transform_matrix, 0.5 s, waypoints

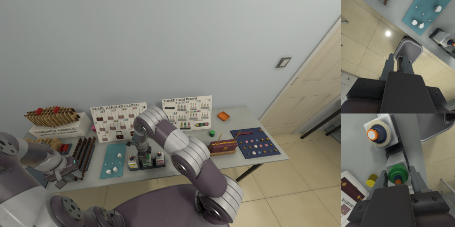R 405 54 129, 0 0 -100, -96 28 0, 56. L 305 363 300, 0 0 -100, 31 -95 0, 22. Base. Camera 20 -17 917, 67 -17 -72, -24 -97 0
right matrix: -0.278 -0.960 0.005 0.405 -0.960 0.278 0.001 0.054 -0.002 -0.004 -1.000 0.129; gripper: 0.056
left matrix: 0.951 0.308 -0.002 0.305 0.308 -0.951 -0.005 0.363 -0.004 0.004 -1.000 0.300; gripper: 0.022
base: 0.000 0.000 0.000

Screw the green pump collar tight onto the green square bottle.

right matrix: 0.777 -0.629 0.003 0.405 -0.629 -0.777 0.004 0.054 -0.001 -0.005 -1.000 0.130
